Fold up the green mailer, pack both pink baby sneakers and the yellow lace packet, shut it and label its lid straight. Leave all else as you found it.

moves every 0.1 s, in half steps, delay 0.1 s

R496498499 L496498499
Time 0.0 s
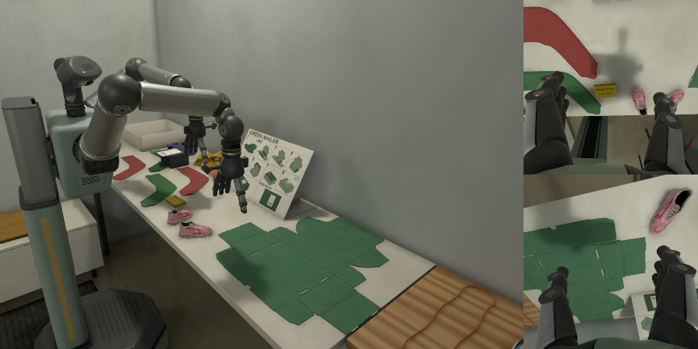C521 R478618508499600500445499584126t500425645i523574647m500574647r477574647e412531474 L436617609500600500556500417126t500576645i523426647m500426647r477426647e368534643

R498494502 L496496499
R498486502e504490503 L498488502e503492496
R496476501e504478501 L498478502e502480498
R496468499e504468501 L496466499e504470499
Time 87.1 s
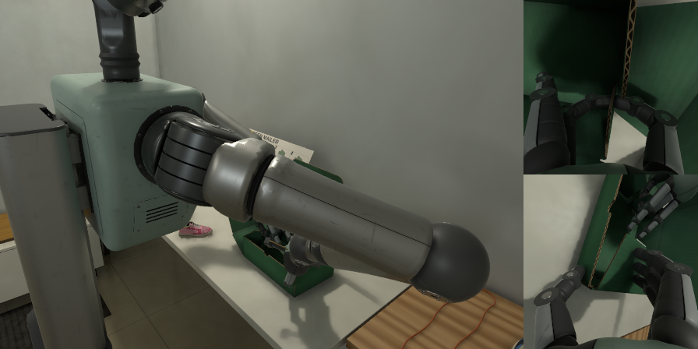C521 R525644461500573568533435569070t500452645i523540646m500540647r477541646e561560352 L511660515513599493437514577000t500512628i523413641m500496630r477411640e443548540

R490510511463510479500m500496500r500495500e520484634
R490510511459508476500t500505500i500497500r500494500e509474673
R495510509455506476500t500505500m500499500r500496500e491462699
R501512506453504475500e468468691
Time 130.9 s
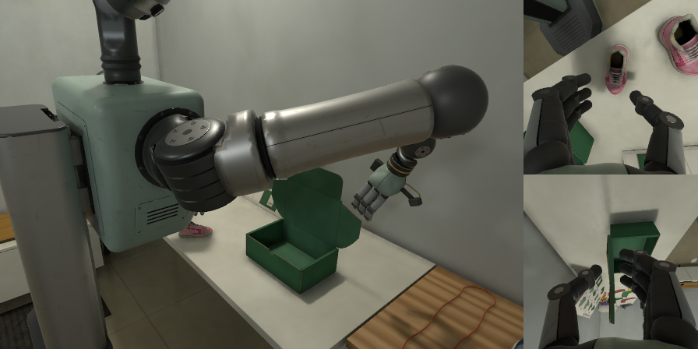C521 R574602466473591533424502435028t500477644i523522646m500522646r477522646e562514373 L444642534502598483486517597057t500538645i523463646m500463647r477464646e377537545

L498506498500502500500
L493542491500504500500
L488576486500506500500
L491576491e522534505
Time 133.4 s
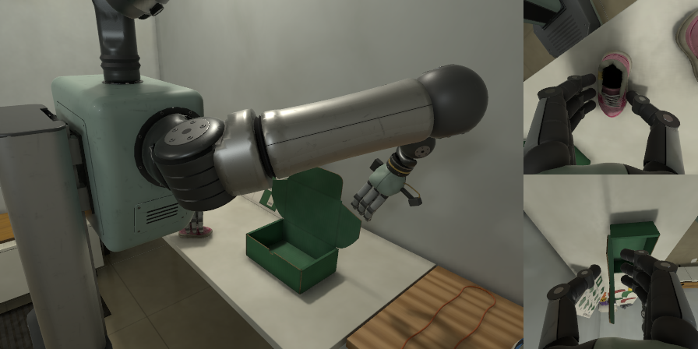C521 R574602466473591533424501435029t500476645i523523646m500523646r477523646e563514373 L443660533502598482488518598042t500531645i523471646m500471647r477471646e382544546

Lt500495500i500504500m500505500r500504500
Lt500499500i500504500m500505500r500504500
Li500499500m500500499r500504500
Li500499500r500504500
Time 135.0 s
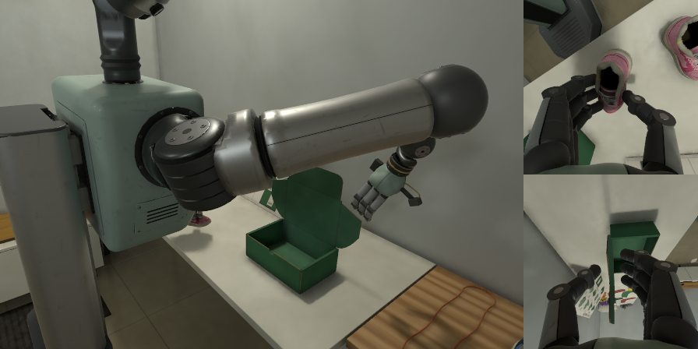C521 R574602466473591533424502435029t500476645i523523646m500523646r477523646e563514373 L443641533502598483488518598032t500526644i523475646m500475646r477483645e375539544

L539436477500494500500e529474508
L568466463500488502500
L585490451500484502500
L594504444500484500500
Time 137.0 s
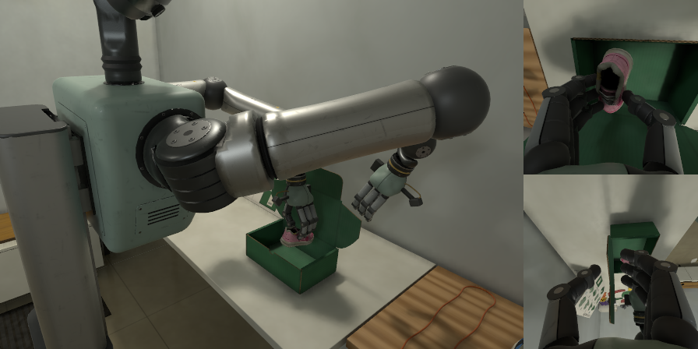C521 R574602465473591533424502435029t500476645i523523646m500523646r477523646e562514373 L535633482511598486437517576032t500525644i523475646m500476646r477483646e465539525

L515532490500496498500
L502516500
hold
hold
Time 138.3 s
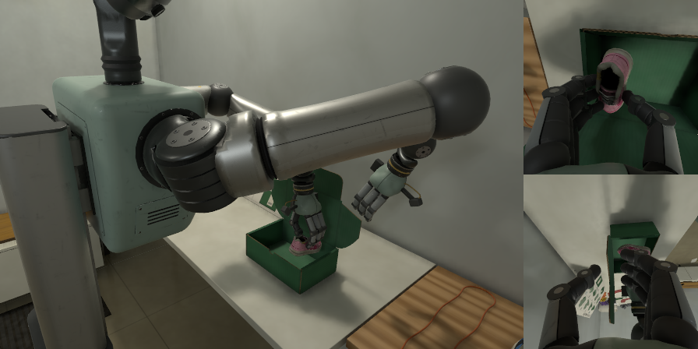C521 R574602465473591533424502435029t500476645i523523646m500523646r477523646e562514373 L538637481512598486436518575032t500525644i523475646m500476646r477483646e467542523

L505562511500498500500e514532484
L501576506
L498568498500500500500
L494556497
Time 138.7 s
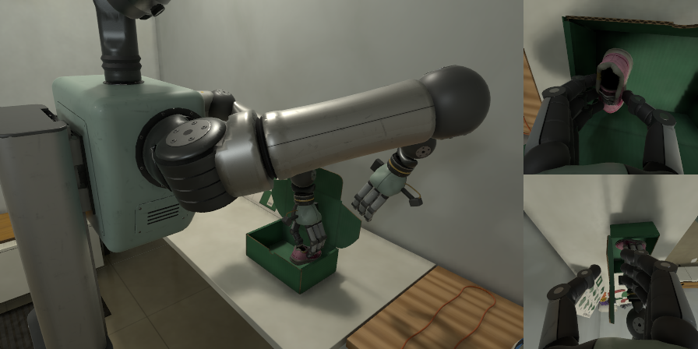C521 R574602465473591533424501435029t500476645i523523646m500523646r477523646e562514373 L539650482511598487435517574032t500525644i523475646m500476646r477483646e469550519

L496540497
L496526499
L498512500
L498510502
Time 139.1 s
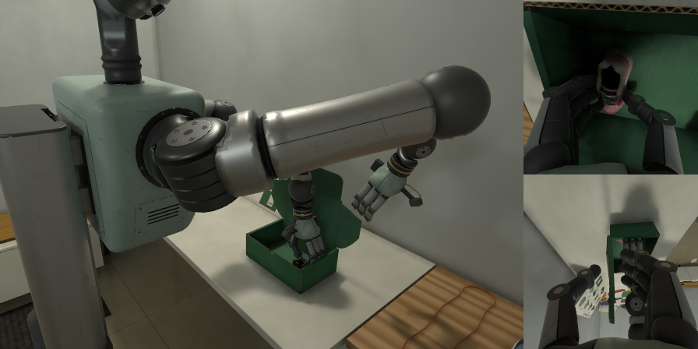C521 R574602465473591533424502435029t500476645i523523646m500523646r477523646e562514373 L538658482511598487435518574032t500526644i523476646m500476646r477483645e469554518

L498508502
hold
Lt500495499i500503499m500501500r500499501
Lt500496499i500502499
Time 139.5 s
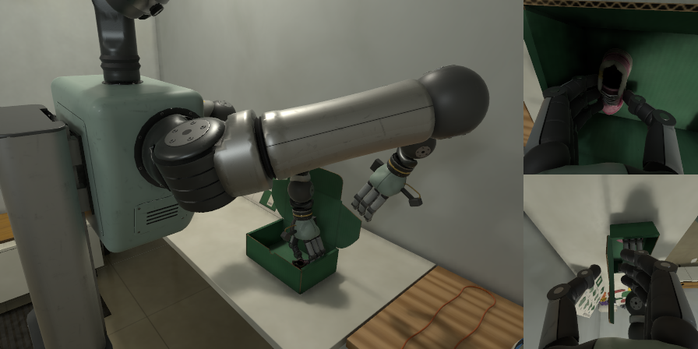C521 R574602465473591533424502435029t500476645i523523646m500523646r477523646e562514373 L539658482512598486436518574032t500526645i523476646m500477646r477482645e469554518

L494504501t500499500i500501500m500501500r500500501
L494500503t500499500i500499500m500499500r500501500
L491488507t500500499r500501499
L488470511t500500499i500499500m500499500r500501499
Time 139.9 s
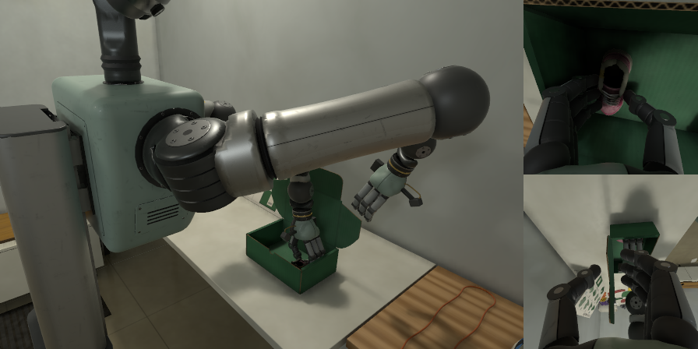C521 R574602465473591533424501435029t500476645i523523646m500523646r477523646e562514373 L538659482512598486435518574034t500528645i523475646m500476646r477480646e468554519

L486446512t500501499i500499500m500499500r500500499
L484428514t500504500i500497500m500497500r500497500e487454522
L484408516t500507500i500493500m500493500r500490500e485440524
L479400519t500510500i500490500m500489500r500484501
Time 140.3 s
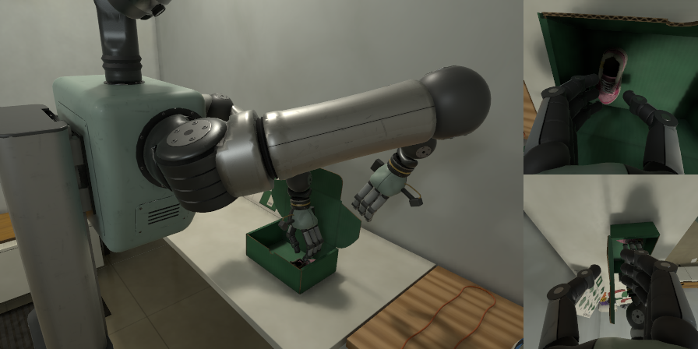C521 R574602465473591533424502435029t500476645i523523646m500523646r477523646e562514373 L536646485511598487435517574037t500529644i523473646m500474646r477480645e465544525

L455428534502498502500i500491500r500485501
L427466551505496505500r500490501
L411492561505494507500t500503501m500497501
L407506564505494507500m500498501e435492546
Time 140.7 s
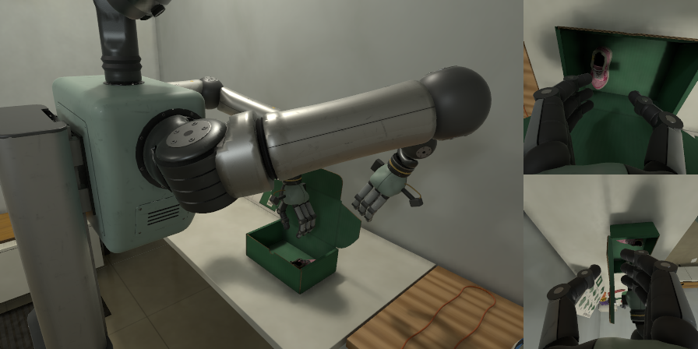C521 R574602465473590533424502435029t500476645i523523646m500523646r477523646e562514373 L524633493510599489433514573055t500537644i523464646m500465646r477465646e453538535

L407508564505494509500
L409502562505494507500
L409502560505494507500
L407500560507494507500
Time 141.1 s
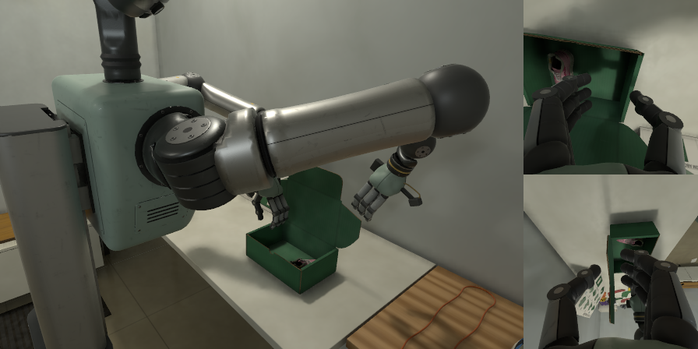C521 R574602465473591533424501435029t500476645i523523646m500523646r477523646e563514373 L504635508505600493429509570058t500538645i523464646m500463647r477464646e436537543

L409500560507494507500e428486525
L411500561505494507500
L411498561505496507500
L409500560505496507500
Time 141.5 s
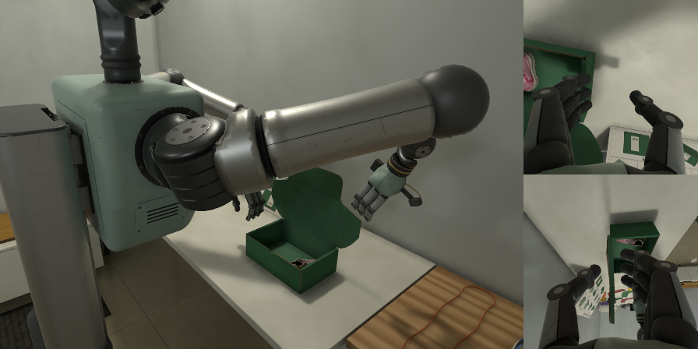C521 R574602465473591533424501435029t500476645i523523646m500523646r477523646e563514373 L484635521501600498426502567058t500538645i523464646m500463647r477464646e419535548

L411500559505494507500
L413500559507494507500
L413500561507494507500e427494500
L411500559505494507500
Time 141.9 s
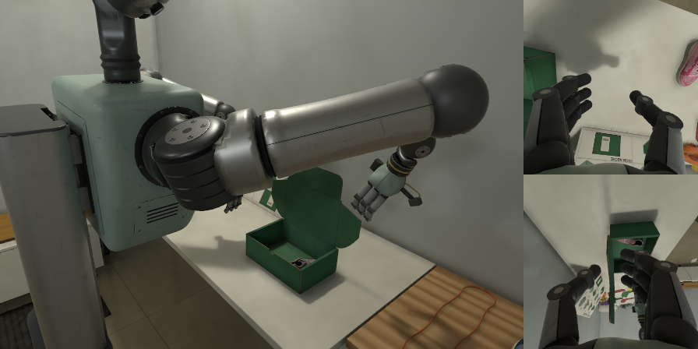C521 R574602466473591533424502435029t500476645i523523646m500523646r477523646e563514373 L465635535496600502423496564058t500538645i523464646m500463647r477464646e400534549

L411498559505494507500
L409498558507494507500
L411500559507494507500
L411500561507494507500
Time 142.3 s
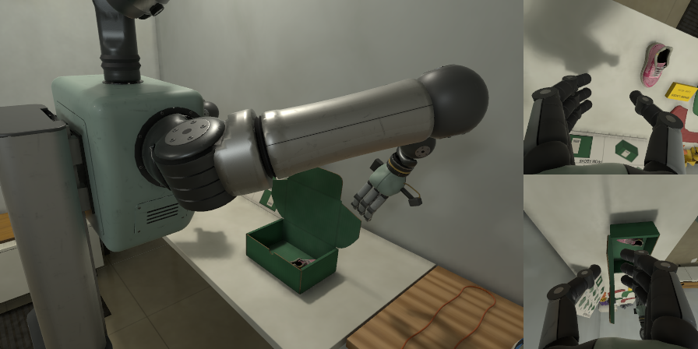C521 R574602466473591533424502435029t500476645i523523646m500523646r477523646e563514373 L445635548491599506421490560058t500538645i523464646m500463647r477464646e383535547

L411496561507494507500
L416498557505494507500
L443522537503496505500
L474544515e504506503
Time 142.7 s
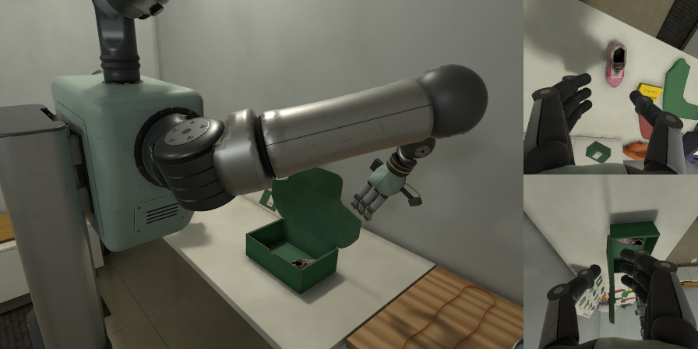C521 R574602466473591533424502435029t500476645i523523646m500523646r477523646e563514373 L427636561487599509419484556058t500538645i523464646m500463647r477464646e371538543

L494534503
L500510498502500500500
L501498496
hold
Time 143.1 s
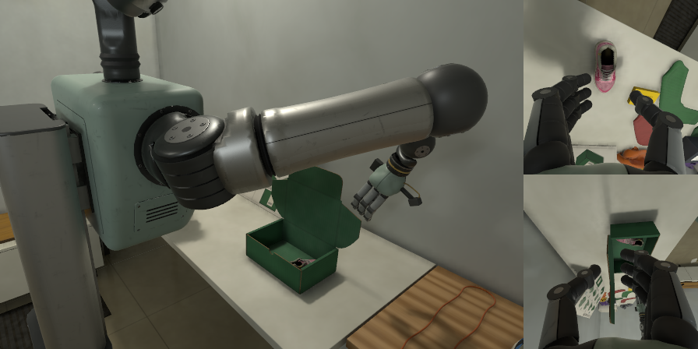C521 R574602466473591533424501435029t500476645i523523646m500523646r477523646e563514373 L425642563486599509419483556058t500538645i523463646m500463647r477464646e372538543

hold
hold
hold
L503498496
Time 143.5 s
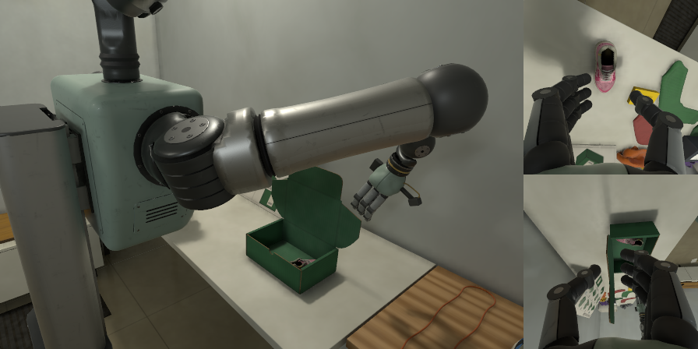C521 R574602466473591533424502435029t500476645i523523646m500523646r477523646e563514373 L425642563486599510419483556058t500538645i523463646m500463647r477464646e372538543

hold
L501498496
hold
hold
L490540485500496500500
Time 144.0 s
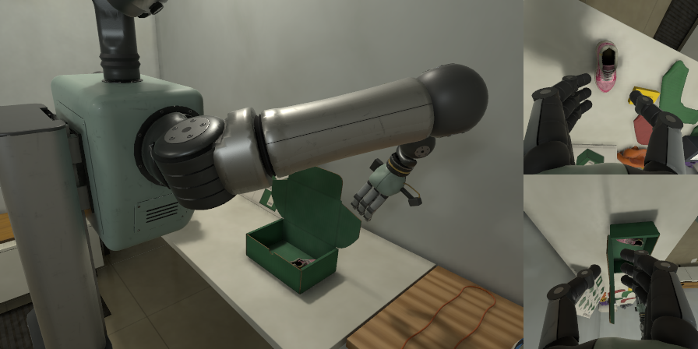C521 R574602466473591533424501435029t500476645i523523646m500523646r477523646e563514373 L425642562486599510419483556058t500538645i523463646m500463647r477464646e372538543

L483578476500492500500
L488580484
L500558498
L502536500
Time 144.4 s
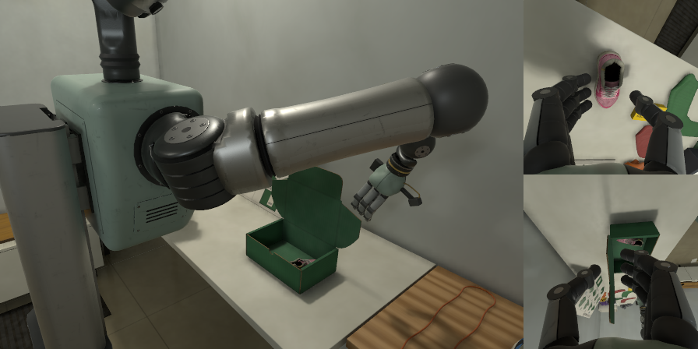C521 R574602466473591533424502435029t500476645i523523646m500523646r477523646e563514373 L423656560485598509417483553058t500538645i523463646m500463647r477464646e376542544

L500518498
hold
L498500498
hold
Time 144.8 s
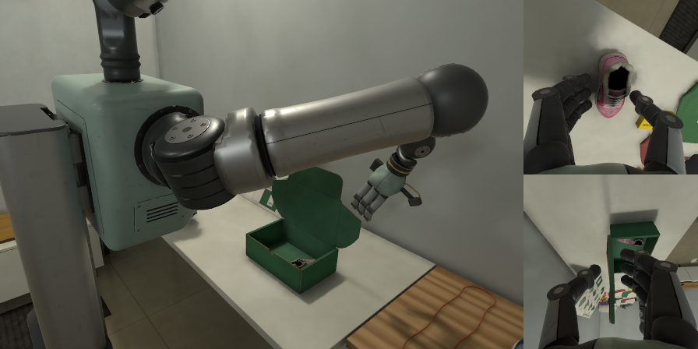C521 R574602466473591533424502435029t500476645i523523646m500523646r477523646e563514373 L424660560485599509417483553058t500538645i523463646m500463647r477464646e377543545

hold
Lt500498500i500501500m500502500r500502500
Lt500495500i500505500m500505500r500505500
Lm500505500
Lt500495500m500505500r500505500
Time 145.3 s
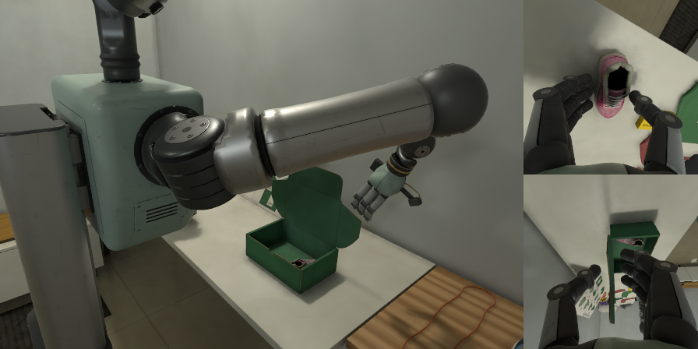C521 R574602466473591533424501435029t500476645i523523646m500523646r477523646e563514373 L424660560485599509417483553051t500535645i523467646m500466647r477467646e377543545

Lt500495500i500504500m500505500r500505500
Lt500495500i500504500m500505500r500505500
Lt500494500i500504500m500505500r500505500
Lt500494500i500504500m500505500r500505500
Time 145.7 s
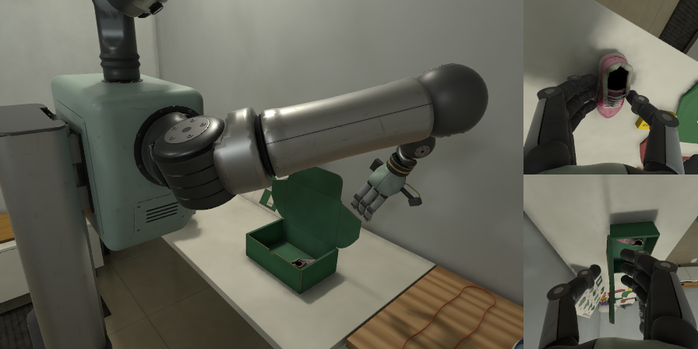C521 R574602466473591533424501435029t500476645i523523646m500523646r477523646e563514373 L424660560485599509417483553041t500531645i523471646m500472647r477472647e377543545

Lt500500499i500504500m500506500r500500501
Li500504501m500505500r500499500
Li500504501m500501500
Li500505500r500500499
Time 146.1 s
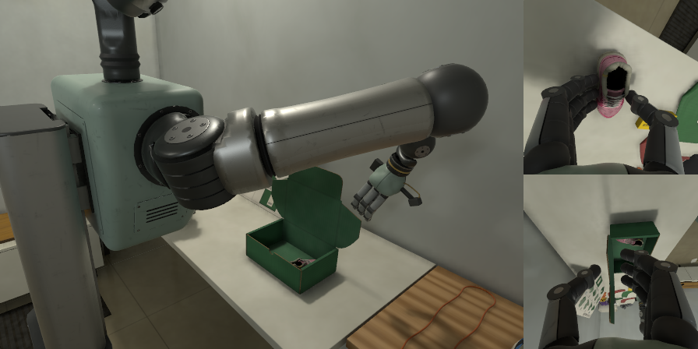C521 R574602466473591533424501435029t500476645i523523646m500523646r477523646e563514373 L424660560485599509417483553038t500531645i523475647m500475647r477472647e377543545

Li500506499
Li500506499
Lt500497500i500501499m500503499r500501500
Lt500493499i500502499m500505499r500503500
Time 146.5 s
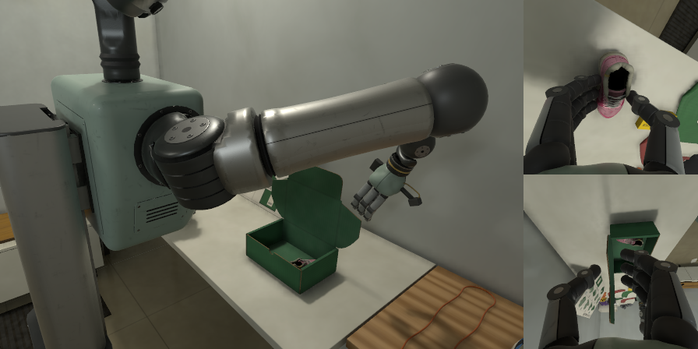C521 R574602466473591533424501435029t500476645i523523646m500523646r477523646e563514373 L424660560485599509417483553039t500532645i523478647m500475647r477472646e377543545

Lt500489497i500504498m500506498r500505499
Lt500489498i500505499r500505499
L500494498i500506499m500507499r500505499
L500474498t500490498
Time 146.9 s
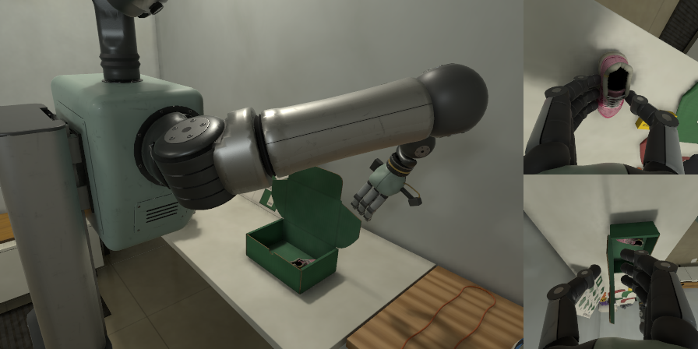C521 R574602466473591533424501435029t500476645i523523646m500523646r477523646e563514373 L424660560485599509417483553035t500529644i523478646m500476646r477474646e377543545

L498448498i500507499r500505499
L498418498m500507498
L498398498
L509400491500502502500
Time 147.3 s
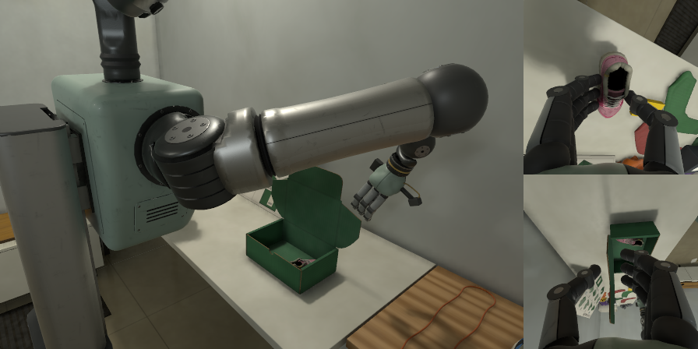C521 R574602466473591533424501435029t500476645i523523646m500523646r477523646e563514373 L424644560486599509417483553034t500529644i523479647m500477647r477475646e370539542

L527418481500504502500
L557450467500506502500
L579482452500506502500e581478527
L594498444500508500500e605468530
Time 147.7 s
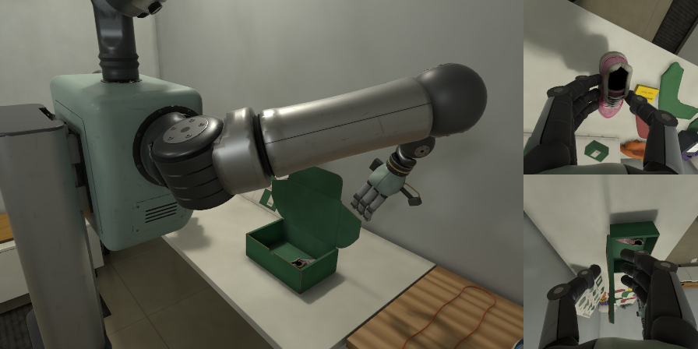C521 R574602466473591533424502435029t500476645i523523646m500523646r477523646e563514373 L435633553486599509419483556034t500529644i523479647m500477647r477475646e379535545

L595502442500508500500e616470524
L593502440500508500500e615474518
L586500443500508500500e614474507
L586498443498508500500e613476499
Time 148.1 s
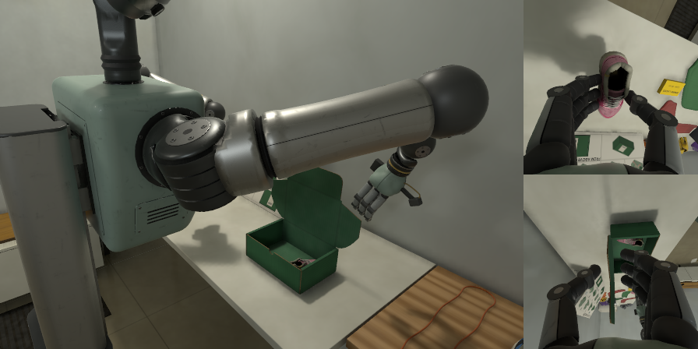C521 R574602466473591533424501435029t500476645i523523646m500523646r477523646e563514373 L455633542486598511423482561034t500529644i523479647m500477647r477475646e403529549

L588496445498508500500e608486493
L588496447500506498500e601498487
L588496445500506498500e608488476
L586498447500508500500e609480468
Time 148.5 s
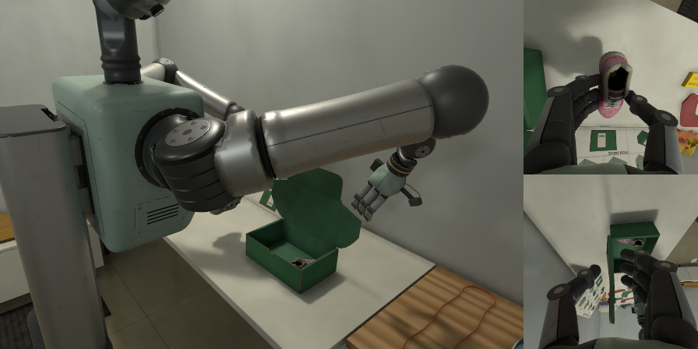C521 R574602466473591533424502435029t500476645i523523646m500523646r477523646e562514373 L475633530487598511426482565034t500529644i523479647m500477647r477475646e426526546

L588496445498508500500e600488465
L588496445498508498500e590498462
L588498445500508498500
L586498447500508500500e592496446
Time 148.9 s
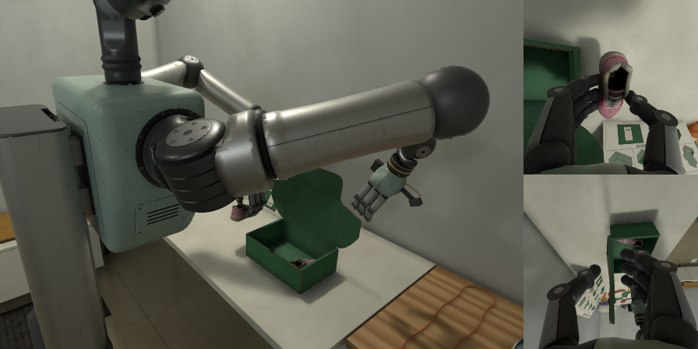C521 R574602465473591533424502435029t500476645i523523646m500523646r477523646e562514373 L495633518488598512430483570034t500529644i523479647m500477647r477475646e447525537

L584496447500508500500e589488437
L590492448500508498500e584494435
L584496447500508498500e575508436
L558518461e555522451
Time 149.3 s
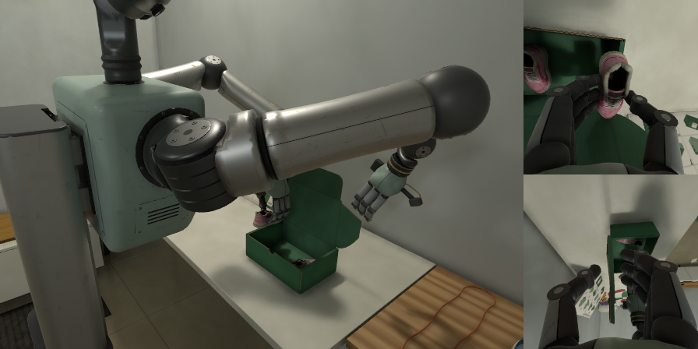C521 R574602465473591533424502435029t500476645i523523646m500523646r477523646e562514373 L515632507488598513435482574034t500529644i523479647m500477647r477475646e465523523

L526536483
L506526497
L500506500498502498500
hold
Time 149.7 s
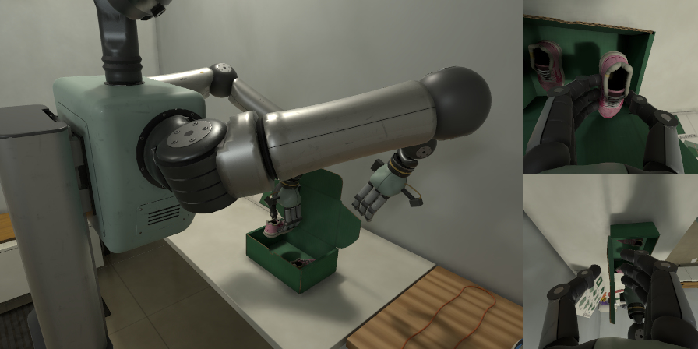C521 R574602465473591533424501435029t500476645i523523646m500523646r477523646e562514373 L519637504489599513435483574034t500529644i523479647m500477647r477475646e469527520

L496498499
hold
hold
L496500501
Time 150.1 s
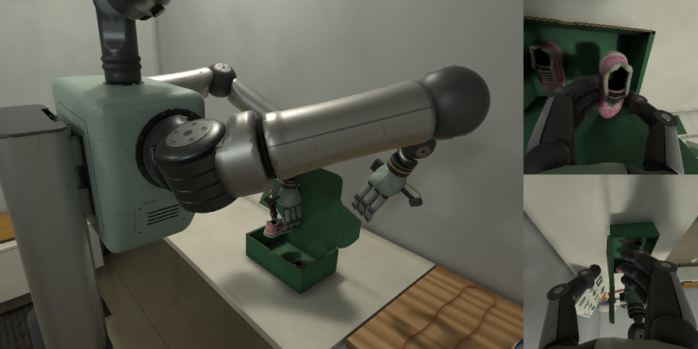C521 R574602465473591533424502435029t500476645i523523646m500523646r477523646e562514373 L519637504489599513436483575034t500529644i523479647m500477647r477475646e469527520

L494500503
hold
hold
hold
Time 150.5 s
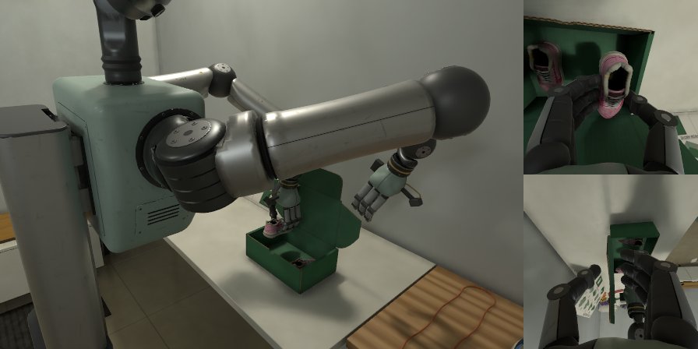C521 R574602465473591533424502435029t500476645i523523646m500523646r477523646e562514373 L519638505489599513436483575034t500529644i523479647m500477647r477475646e469528520

L494530497
L490564497
L492576497
L498568500
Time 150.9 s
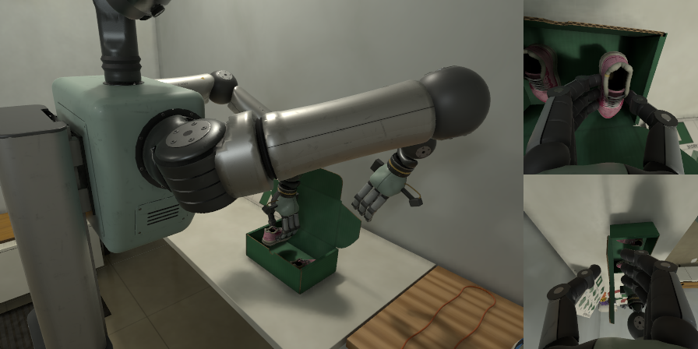C521 R574602465473591533424502435029t500476645i523523646m500523646r477523646e562514373 L518649504489599513436483575034t500529644i523479647m500477647r477475646e470535519

L498556500
L498540500
L496524499500500500500
L496512499
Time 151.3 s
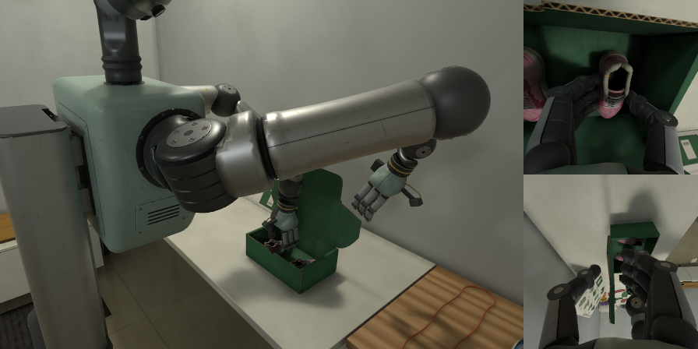C521 R574602465473591533424502435029t500476645i523523646m500523646r477523646e562514373 L518659504488599513436483575034t500529644i523479647m500477647r477475646e472542517

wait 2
L498498502
hold
Lt500492498i500504499m500504499r500502500
L498498500t500497500i500501500m500501500r500501500
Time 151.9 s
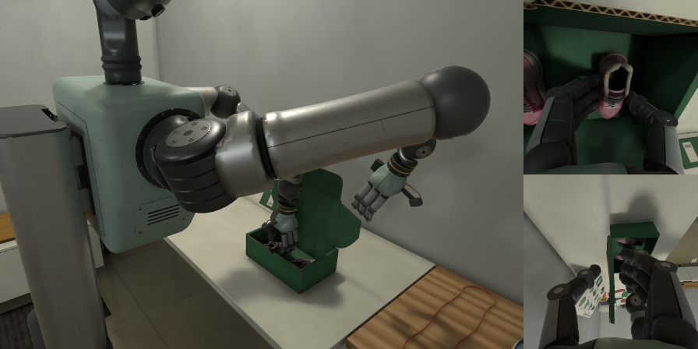C521 R574602465473591533424502435029t500476645i523523646m500523646r477523646e562514373 L518659504489599513436483575033t500529644i523480647m500477647r477476646e472543517

L500496498t500501500i500499500m500499500r500499500e507494491
L503486494
L505472491t500501500i500499500m500499500r500499500
L506454487t500501500i500499500m500499500r500499500
